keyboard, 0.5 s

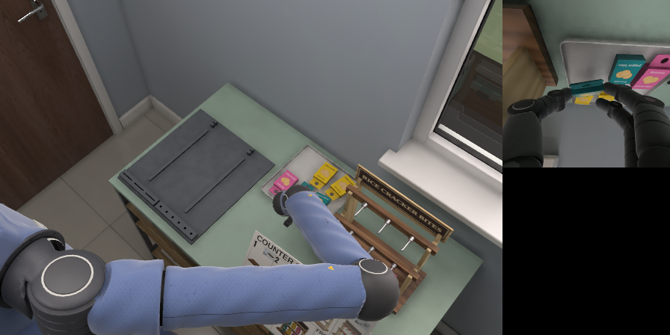R 149 1524 805, 40 82 42, -71 -1 70, 45, tips 0 -35 176, 15 37 178, -15 28 177. Base. Camera 1620, -4 85 53, 100 4 0

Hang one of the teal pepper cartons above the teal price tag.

> a10 r4 s13 k10 q19 l8 x16
